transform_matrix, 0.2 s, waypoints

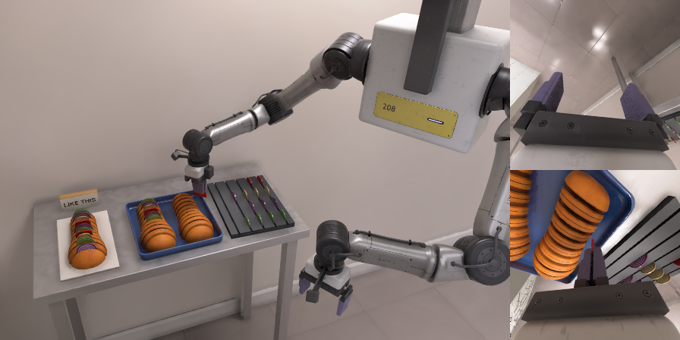R 294 -575 91, 0 0 -100, -97 -26 0, 2. L 450 -3 106, 0 0 -100, 0 -100 0, 94. Camera 1164 311 917, -68 -51 -52, -62 78 4
right matrix: 0.258 -0.966 -0.004 0.294 -0.966 -0.258 0.003 -0.575 -0.004 0.003 -1.000 0.091; gripper: 0.002
left matrix: 1.000 0.001 0.001 0.450 0.001 -1.000 0.001 -0.003 0.001 -0.001 -1.000 0.106; gripper: 0.094

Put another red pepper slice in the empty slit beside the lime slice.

right matrix: 0.484 -0.875 0.004 0.352 -0.875 -0.484 0.003 -0.579 0.000 -0.005 -1.000 0.099; gripper: 0.003
left matrix: 1.000 0.001 0.000 0.450 0.001 -1.000 0.000 -0.003 0.000 0.000 -1.000 0.106
